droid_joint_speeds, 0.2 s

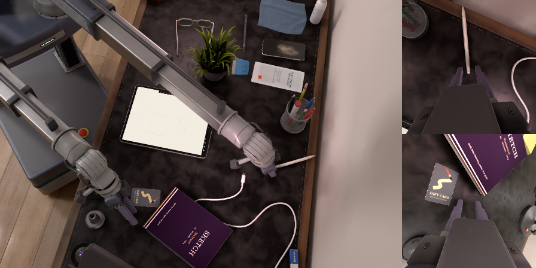R joints -15 103 137 0 -61 -55, 780 26 32, 47 13 -87, 84 -37 40, 30. L joints 14 216 214 -18 -80 61, 877 454 17, 9 33 -94, 96 -28 0, 30. Torso joints 492. Camera 1117 -27 1274, -33 26 -91, 55 83 4

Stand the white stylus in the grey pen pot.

[0.00, 0.000, 0.000, 0.00, 0.00, 0.00, 0.63, 0.00, 0.001, 0.001, 0.00, 0.00, 0.00, 0.63, 0.000]
